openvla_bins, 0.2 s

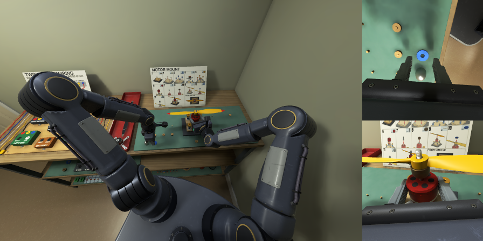R 90 -21 782, -32 -56 77, 94 -26 20, 57. L -171 121 747, 0 62 79, 8 78 -62, 42. Base. Head 20 52. Camera 716, 0 -62 -79

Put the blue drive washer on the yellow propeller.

128 128 128 128 128 128 110 128 136 138 128 128 128 98 128 128 128 128 128
